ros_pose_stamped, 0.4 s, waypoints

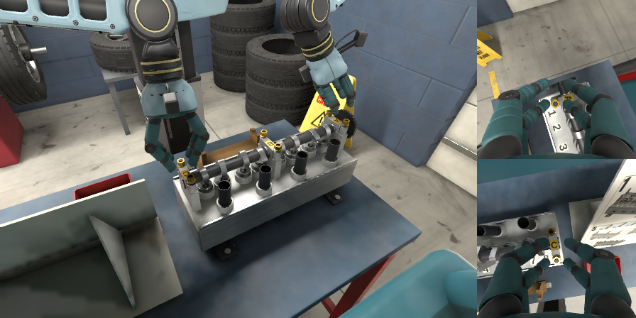R 439 -126 203, 28 -5 -96, -17 -99 1, 21, tips 19 -18 131, 19 19 131, -19 18 131, -19 -18 131. L 430 256 206, 19 48 -86, 94 -34 1, 21, tips 19 18 131, 19 -18 131, -19 -18 131, -19 18 131. Base. Camera 796 -202 509, -66 36 -66, 48 88 0
right_pose: {position: {x: 0.4392, y: -0.1260, z: 0.2030}, orientation: {x: 0.986, y: -0.082, z: 0.144, w: 0.015}}
right_gripper: {position: 0.0207}
right_thumb: {thumb_x: 0.0185, thumb_y: -0.0183, thumb_z: 0.1308}
right_index: {index_x: 0.0186, index_y: 0.0187, index_z: 0.1313}
right_middle: {middle_x: -0.0186, middle_y: 0.0183, middle_z: 0.1310}
right_ring: {ring_x: -0.0186, ring_y: -0.0180, ring_z: 0.1310}
left_pose: {position: {x: 0.4300, y: 0.2559, z: 0.2057}, orientation: {x: -0.789, y: -0.555, z: -0.220, w: 0.146}}
left_gripper: {position: 0.0206}
left_thumb: {thumb_x: 0.0185, thumb_y: 0.0185, thumb_z: 0.1307}
left_index: {index_x: 0.0186, index_y: -0.0183, index_z: 0.1310}
left_middle: {middle_x: -0.0186, middle_y: -0.0180, middle_z: 0.1307}
left_ring: {ring_x: -0.0186, ring_y: 0.0181, ring_z: 0.1311}
base: {forward: 0.0000, left: 0.0000, turn_left: 0.000}

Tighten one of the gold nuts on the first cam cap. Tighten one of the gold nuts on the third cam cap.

right_pose: {position: {x: 0.4342, y: -0.1115, z: 0.2031}, orientation: {x: 0.900, y: 0.410, z: 0.133, w: -0.062}}
right_gripper: {position: 0.0203}
right_thumb: {thumb_x: 0.0185, thumb_y: -0.0178, thumb_z: 0.1310}
right_index: {index_x: 0.0186, index_y: 0.0187, index_z: 0.1312}
right_middle: {middle_x: -0.0186, middle_y: 0.0190, middle_z: 0.1315}
right_ring: {ring_x: -0.0186, ring_y: -0.0180, ring_z: 0.1312}
left_pose: {position: {x: 0.4141, y: 0.2538, z: 0.2037}, orientation: {x: -0.423, y: -0.885, z: -0.086, w: 0.174}}
left_gripper: {position: 0.0205}
left_thumb: {thumb_x: 0.0185, thumb_y: 0.0184, thumb_z: 0.1307}
left_middle: {middle_x: -0.0186, middle_y: -0.0182, middle_z: 0.1308}
left_ring: {ring_x: -0.0186, ring_y: 0.0180, ring_z: 0.1308}
